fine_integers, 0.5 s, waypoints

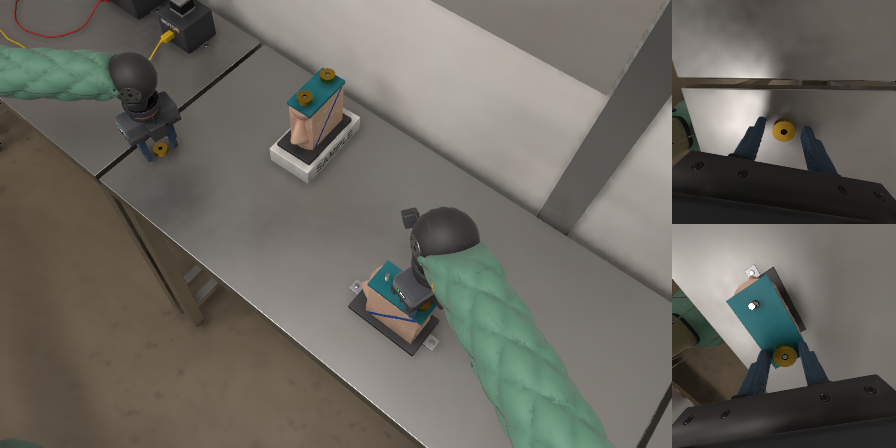R 702 -214 993, 0 0 -100, 96 -28 0, 40. L 676 417 877, 0 0 -100, 98 -20 0, 49. Camera 331 -326 1879, 38 30 -87, 64 -77 2
70250,-21351,99339,25068,18886,-43,3959,67558,41667,87679,-24374,-19812,-55,4910

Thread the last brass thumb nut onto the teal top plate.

70291,-21453,99291,20747,23547,-71,3959,67592,41602,87675,-24387,-19804,-49,4910
